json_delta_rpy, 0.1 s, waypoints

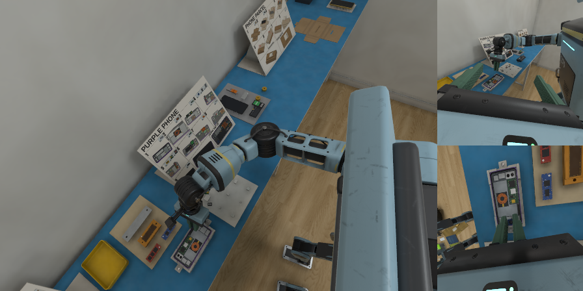R 544 3 935, -1 35 -94, 98 -16 -7, 12. L 341 329 1188, 29 -94 -16, -95 -26 -15, 110. Base. Camera 337 77 1760, 24 -44 -87, -95 -31 -10

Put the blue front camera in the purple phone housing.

{"right": {"position": {"x": -4.8, "y": 94.7, "z": -11.3}, "rotation": {"roll": 0.3, "pitch": 0.9, "yaw": -2.3}, "grip": 0.08}, "left": {"position": {"x": -1.1, "y": -0.1, "z": 0.9}, "rotation": {"roll": 0.0, "pitch": 0.1, "yaw": 0.1}}, "base": {"forward": 0.1, "left": 0.3, "turn_left": 0.0}}
